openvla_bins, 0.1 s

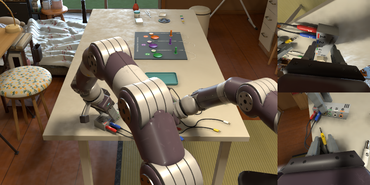R 33 119 1121, -82 42 39, 11 -56 82, 30. L -114 79 1147, 28 50 82, -82 -31 47, 50. Camera 1500, 0 -83 -56

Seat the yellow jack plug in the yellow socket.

128 128 128 128 128 128 81 128 128 128 128 128 128 108
